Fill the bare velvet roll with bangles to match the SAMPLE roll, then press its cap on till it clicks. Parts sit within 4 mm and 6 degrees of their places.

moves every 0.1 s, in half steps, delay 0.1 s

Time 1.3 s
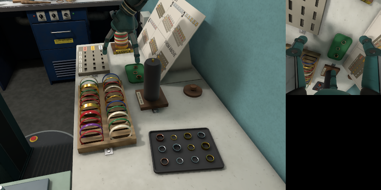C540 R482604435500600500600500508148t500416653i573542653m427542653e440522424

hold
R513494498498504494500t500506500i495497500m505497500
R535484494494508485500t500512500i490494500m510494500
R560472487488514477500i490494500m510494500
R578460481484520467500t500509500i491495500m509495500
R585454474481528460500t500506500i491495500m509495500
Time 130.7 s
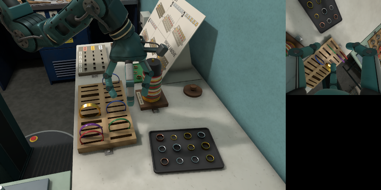C540 R489596350503589454421475445079t500452653i541524652m458524653e418568389

R476566480451486503500
R479570491451486503500
R484562499455486503500
R490550503462488502500
R493536505474492501500
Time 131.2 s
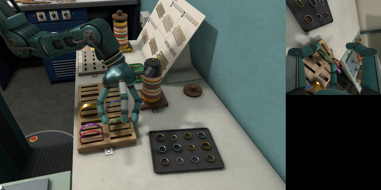C540 R484611346509562422428450452079t500452653i541524652m458524653e404578400

R496522505486496500500
R498512501493498500500
R500504500
hold
hold
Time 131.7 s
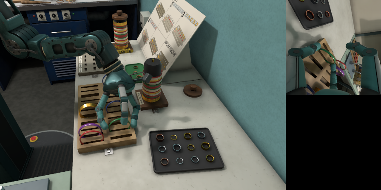C540 R484614346510557418430446454079t500452653i541524652m458524653e402579402

Rt500503500i498499501m503498500
Rt500509500i493496501m507496500
Rt500502499i499499500m502499499
Rt500504499i495497499m506497499
R500496500t500505499i494496498m509495498
R500478500
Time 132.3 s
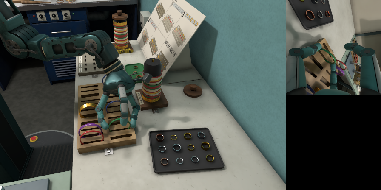C540 R484614346510557418430446454071t500455652i535520652m461523652e402579402

R500458500503502500500t500508499i493496499m510494498
R500438497516506498500t500509498
R504428495532510497500
R506426498545512497500t500508499
R510430503549514497500
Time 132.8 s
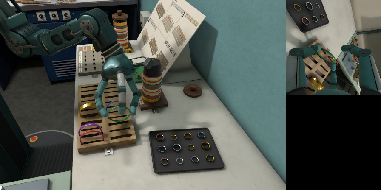C540 R484598346507572431426458448065t500456652i529517651m461522652e410575396

R516434513550516498500
R522442524552516497500
R526452533552514497500
R529460541552514497500
R530468545552516497500
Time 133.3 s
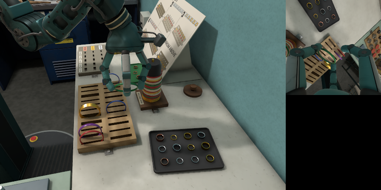C540 R490585355502596472418486445065t500456653i529516651m462522652e424562385

R532478548551516496500
R533486553551514496500
R534492554551514496500
R535500556551514496500
R533508557551514496500
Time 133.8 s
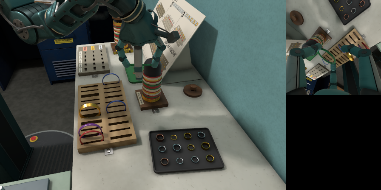C540 R499581370504598519411512457065t500456653i529516651m462522652e428555379

R531518554551516496500
R528526549549516497500
R518528536542512497500
R511524522532510497500
R504516509518506497500
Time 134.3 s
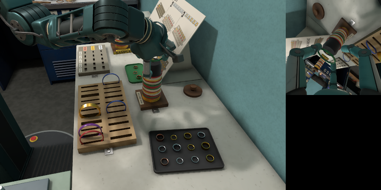C540 R506587383511582555407528477065t500456653i529516651m462522652e426557378

R500506503506502498500
R500500500
hold
R501502502
R501514502
R498528501
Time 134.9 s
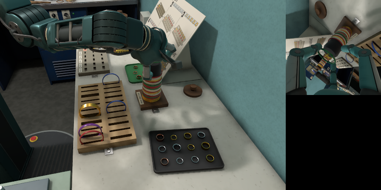C540 R506588383512581558407529478065t500456653i529516651m462522652e426557378

R498536501500500497500
R500536500
R500530500
R500524500t500506499m507496499
R498522501t500502500m502499500
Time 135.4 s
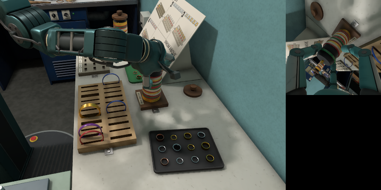C540 R506596383513581558407530478065t500456653i529516651m462522652e425558379

R500518500t500499500m499500500
R500510500t500498500i501501500
Rt500498500i502501500m499501500
hold
hold
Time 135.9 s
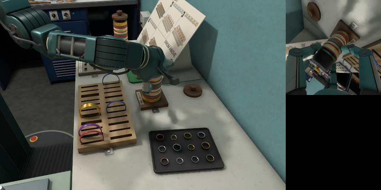C540 R506600383513581558407531478068t500453653i530517651m460523653e424559379

Ri502501500
R500496500498500501500t500499500i509505501m498501500
R499470491486498500500t500498500i510506501
R494442482472496498500i509505501m499501500
R477426467460496496500i505503501
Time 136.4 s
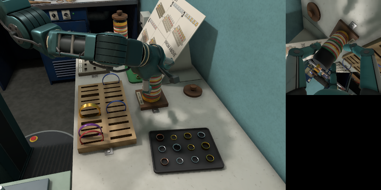C540 R506595382513585552408529475077t500452653i538522652m458524653e424559380

R458428454453494496500
R440456437450494496500
R429488428452494498500
R424508424452492498500
R425516423452492498500
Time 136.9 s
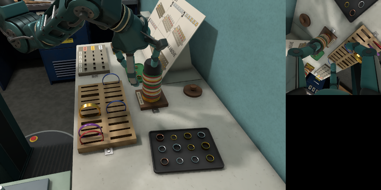C540 R492584366515598512410519460080t500451653i541524653m458524653e417566381

R425520426452492498500
R426524427452494498500
R429530428452494498500
R434536432452494498500
R439550438452494498500
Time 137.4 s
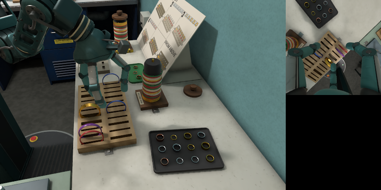C540 R472590344519593469413502450080t500451653i541524653m458524653e401577386

R447564447452494498500
R466572466452494498500
R484572484452494498500
R494564499455494495500
R502552506460494496500
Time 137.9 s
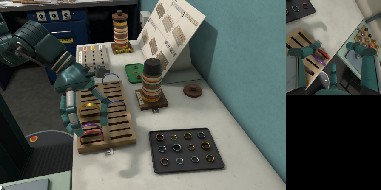C540 R462607333524571433416481449080t500451653i541524653m458524653e382584401

R505538507472496498500
R503524505484496499500
R502512503494498499500
hold
hold
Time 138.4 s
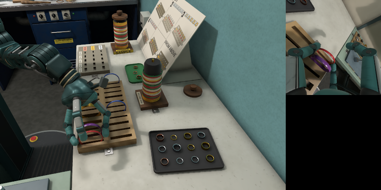C540 R463614334527557422417473451080t500451653i541524653m458524653e377585405

hold
Rt500506500i495497500m505497500
Rt500511500i490494500m510494500
Rt500503499i497498499m503498499
Rt500505499i494497499m507496499
Rt500506498i495497498m509495498
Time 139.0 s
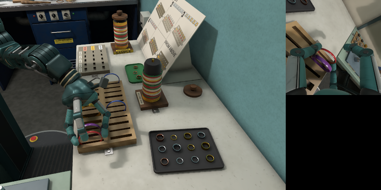C540 R463614334527557423417473451071t500455653i535520652m461523653e377585405

Rt500509499i493496499m511494498
R500488500i495497499
R500468500
R502444499507502500500
R505426497526504501500
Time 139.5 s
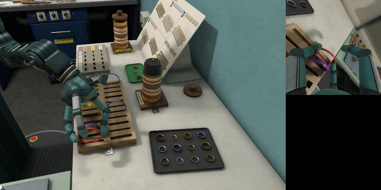C540 R463608334527559424417474451065t500456653i529517651m461522653e379585404

R514418502540506504500
R526416516547506504500
R538426532550506504500
R550442546551506506500
R558456557552506507500
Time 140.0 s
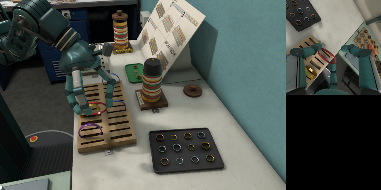C540 R471589341522585453415493448065t500456653i529516651m461522653e400578389

R560468563551508506500
R561478565550508504500
R562484566551506503500
R562488566551506503500
R563492568550506504500
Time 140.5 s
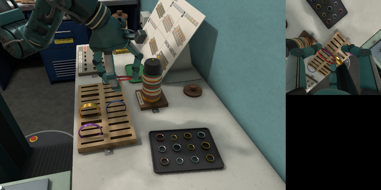C540 R487583360515599496411512455065t500456653i529516651m461522653e416566382

R562498569550506504500
R563502571551508503500
R558510567551508503500
R547516555551506503500
R535520539546506502500
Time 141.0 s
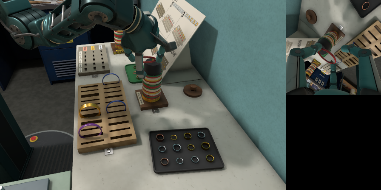C540 R502585379511590541408525470065t500456653i529516651m461522653e425559380

R523520525537508501500
R512516513524506500500
R505508507512502499500
R501502502
hold
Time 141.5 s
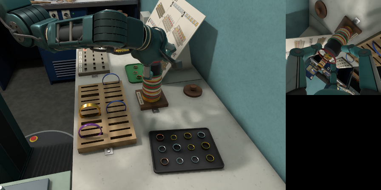C540 R506587383512581558407529478065t500456653i529516651m461522653e426557378

hold
R500514500
R499528498497500500500
R500536500
R500536500498500501500
R500528500
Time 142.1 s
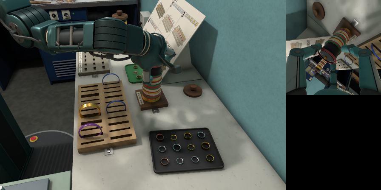C540 R506593383512581557407529478065t500456653i529516651m461522653e425558379

R500520500t500506499m508496499
R498516501t500502500m503499500
R498512501t500499500m499500500
R500508500t500499500i501501500m499501500
Rt500498500i502501500m499501500
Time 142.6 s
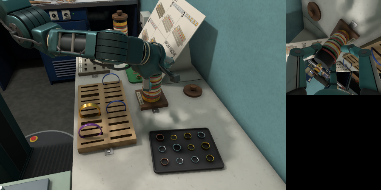C540 R506598383512582557407529478067t500455653i529516651m460523653e425558379

hold
hold
hold
R497470490486498498500t500499500i509505501m498501500
R492442479470496496500t500498500i511506502
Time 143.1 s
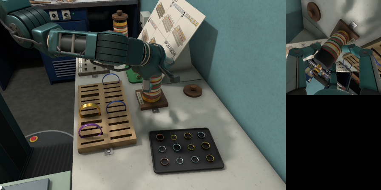C540 R506598383512582556407529477069t500453653i530518651m459524653e425559379

R474424477459494497500m499501500
R452418478452492498500
R427446473448492496500
R405488470446492497500i501501500
R394518465444492498500
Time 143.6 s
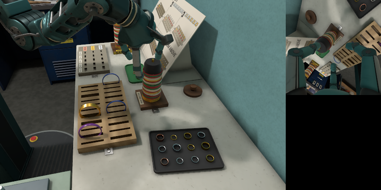C540 R493582375514597517410520462080t500451653i541524653m458524653e418566385

R394528462444492498500
R398538460444492498500
R402546462444492498500
R411562465444492498500
R423576471443492496500
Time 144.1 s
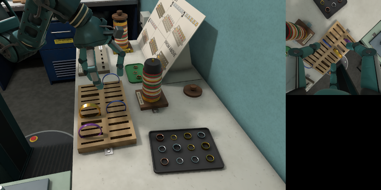C540 R466591363519593468413501450080t500451653i541524653m458524653e392582398

R445580485443492496500
R468578496443492496500
R488568504449492497500
R499556508456494497500
R503542508469496498500
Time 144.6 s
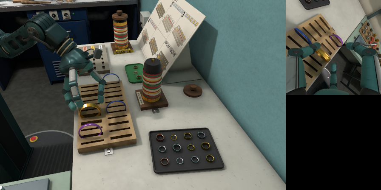C540 R456609359525566429416478450080t500451653i541524653m458524653e365585411

R502528506482496498500
R502514503
hold
R501502502500500500500
hold
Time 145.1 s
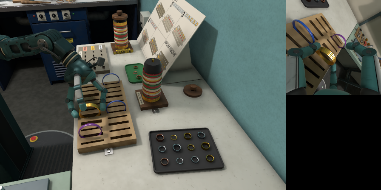C540 R457614360527557422417473451080t500451653i541524653m458524653e363585411

R500500500
Rt500502500i498499500m501499500
Rt500507500i494496500m506496500
Rt500512500i490494500m510494500
Rt500504499i495497499m505497499
Rt500506498i494496498m508495498
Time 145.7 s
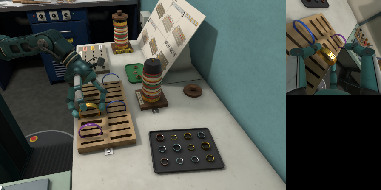C540 R457614360527557422417473451070t500456653i535520653m461523653e363585411

Rm509495497
R500498500t500509498i494497498m511494497
R500482500m510494498
R500462500
R503440498513502501500
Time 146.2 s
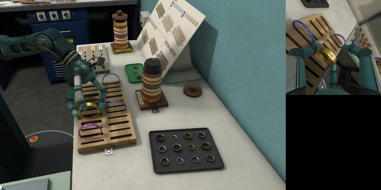C540 R457612360527557422417473451065t500455652i529516650m462522652e363585411

R507424495531504502500
R517418496542506504500
R527422500548508505500
R542432507550508504500
R554444513550508504500
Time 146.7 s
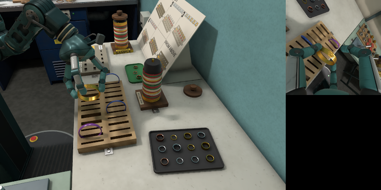C540 R461593361523580444415488448064t500456652i528516650m462522652e387584403

R561456520551506506500
R563464524551506506500
R567472526551508506500
R571480528550508504500
R571486531551506503500
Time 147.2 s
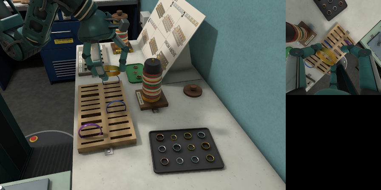C540 R478583368516598485412507453064t500456652i528516650m462522652e412572389

R571490531551506503500
R572496532548508502500
R573504534548508502500
R566512531550506501500
R559518527550508501500
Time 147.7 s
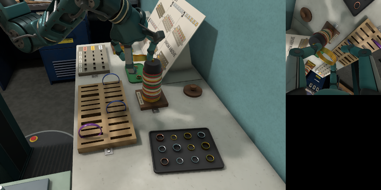C540 R497582378512595530409522465064t500456652i528516650m462522652e423561382

R544520520544508503500
R529520514536506502500
R515514507522504499500
hold
R501502502
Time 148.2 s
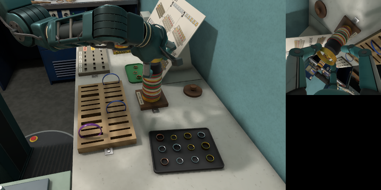C540 R506586383511581558407529478064t500456652i528516650m462522652e426557378

hold
hold
R500514500499500498500
R497528500500502497500
R497536500
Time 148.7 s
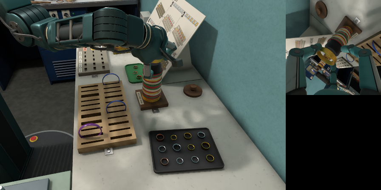C540 R506588383512581557407530478064t500456652i528516650m462522652e425558379

R500538500t500508499m508495498
R498534501t500503500m504498500
R500524500t500499500m499500500
R500514500i501501500
Rt500498500i502501500m499501500
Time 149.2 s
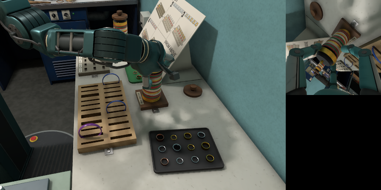C540 R506597383513581558407530479066t500454652i528516650m460523653e424559379

hold
hold
R500474497t500499500i502501500m499501500
R501448494497500500500t500497500i503502500m497502500
R501432494486502500500i504502501
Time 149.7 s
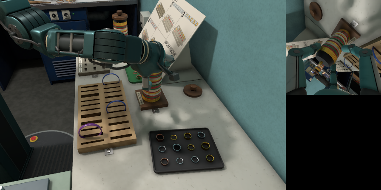C540 R506593383514581557407530479070t500453652i530517650m459523653e425558379

R504428495471504501500t500503500i500500502m503498500
R515432487458504503500t500510500i494497502m509495500
R527448476451506503500t500512500i493496501m510494500
R536478464448508503500t500512500i497498501m511494500
R535508460448506503500t500512500i497498500m511494500
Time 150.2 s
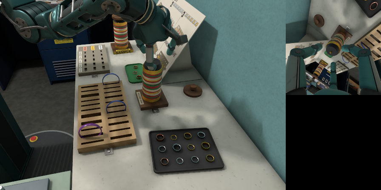C540 R510577378514595526406521475057t500461653i527516652m465520653e431554383

R523526474457504501500t500503499i495497499m504498499
R510532490468504500500t500501500i498499500m501499500
R502524499480502500500t500501500m501499500
Rt500506499i497498499m506497499
Rt500501500i501500500m502499500
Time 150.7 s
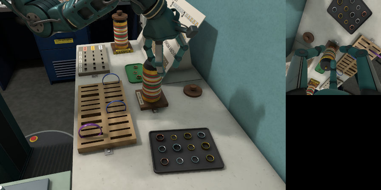C540 R514583372514599496404512473046t500468652i525514652m472516652e432555389

Rt500501500i499499500m502499500
R500500500t500500501i502501501
R498490501e500490500
R498472501e500474500
R500458500e502460499
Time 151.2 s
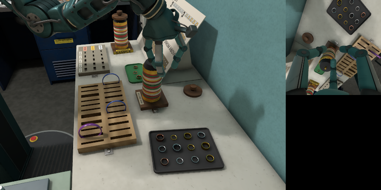C540 R514581372514599496405512473042t500471653i525514653m475515652e432553389

R500454500e502456499
R500458500e500458500
R500468500e498462501
R500484500
hold
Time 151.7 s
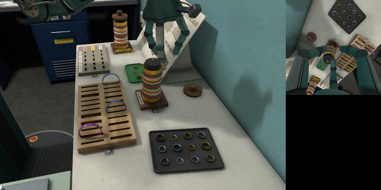C540 R514571372514599496405512473042t500471653i525514653m475515652e432543389

hold
hold
hold
hold
B508500506
B523500516
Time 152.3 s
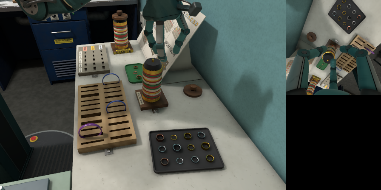C540 R514571372514599496405512473042t500471653i525514653m475515652e433543389

B538501528
R513510505 B548502536
B551502538
B546501533
B536501525
